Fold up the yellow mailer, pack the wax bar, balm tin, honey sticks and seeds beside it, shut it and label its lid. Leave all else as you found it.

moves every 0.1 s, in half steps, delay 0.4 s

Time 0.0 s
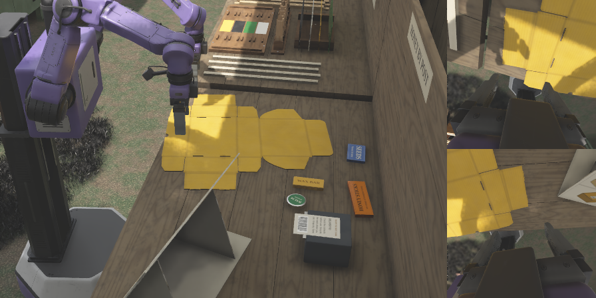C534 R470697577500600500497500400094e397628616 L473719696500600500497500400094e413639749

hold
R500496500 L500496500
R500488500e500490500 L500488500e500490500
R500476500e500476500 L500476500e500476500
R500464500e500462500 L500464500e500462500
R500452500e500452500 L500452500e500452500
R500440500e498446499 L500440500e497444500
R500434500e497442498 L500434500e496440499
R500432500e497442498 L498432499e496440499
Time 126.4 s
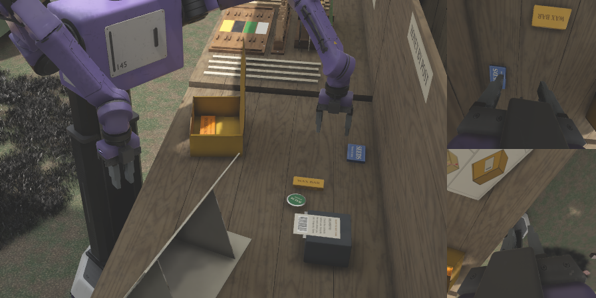C534 R435710528500600500422500437027e389585528 L588722608503600499404503526074e544626668

L527502507
hold
hold
hold
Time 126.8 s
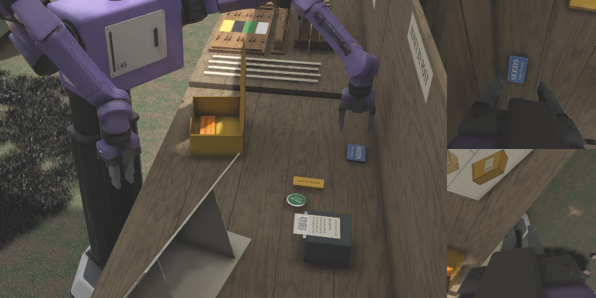C534 R436710528500600500422500437027e389585528 L603725614504600499403504524074e545631664

hold
L504544501498498499500
L507586500498496499500
L506610502
L506608499
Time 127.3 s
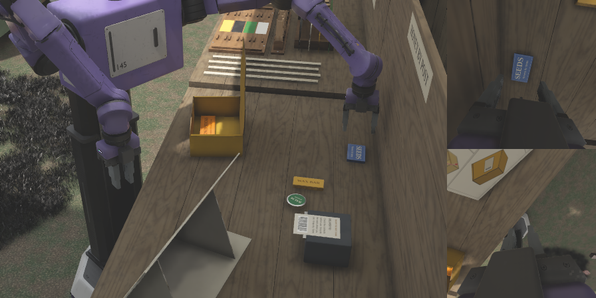C534 R435710528500600500422500437027e389585528 L604725614505600499403505524074e545632664

L503588500500498497500
L500566500
L499538502
hold
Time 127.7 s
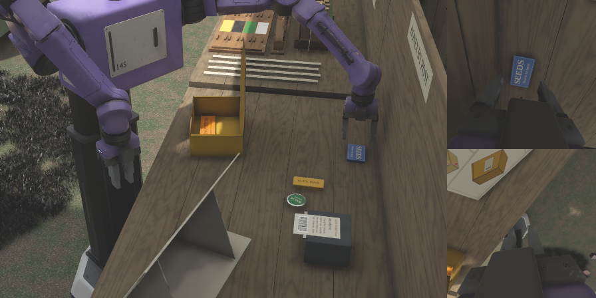C534 R435710528500600500422500437027e389585528 L605737614505600499403505522074e546639658

L500506500500500500500
L500502500500500500496
hold
L500500500500500500496
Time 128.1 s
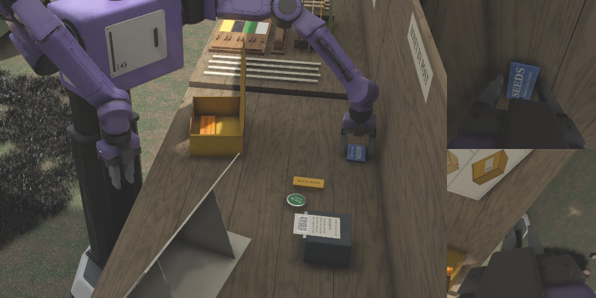C534 R435710528500600500422500437027e389585528 L605747614506600499403506522074e546645655

L500500500
L500500500500500500496
hold
L500500500500500500496
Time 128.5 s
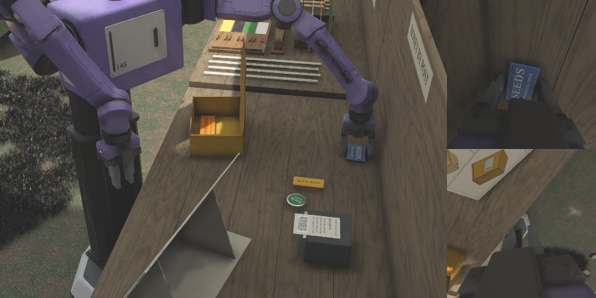C534 R435710528500600500422500437027e389585528 L605747614506600499403506522066e546645655

hold
L498500499500500500496
hold
L500500500500500500496
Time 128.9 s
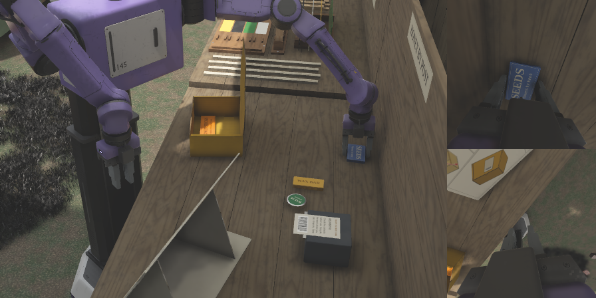C534 R435710528500600500422500437027e389585528 L605747614506600499403506522058e546645655

L500500500
L500500500500500500496
hold
hold
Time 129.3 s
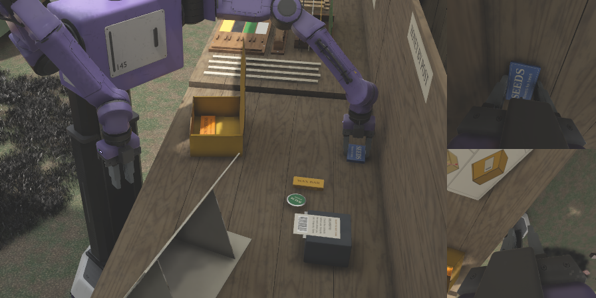C534 R435710528500600500422500437027e389585528 L605747614506600499403506522055e546645655

L494450498e504468528
L482406491
L448388476500504500500
L407402461500508503500
L374428449500510503500
L358446440502510504500e488434523
L352458438502512504500
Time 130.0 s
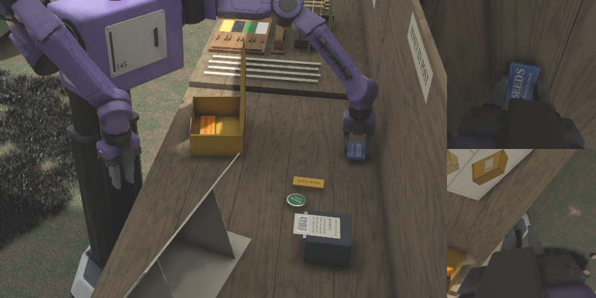C534 R436710528500600500422500437027e389585528 L604740613506600498403506522055e546637660

L349462438502512504500
L348464437500512503500
L348464437500512503500e486450472
L346466439500512503500e486454462
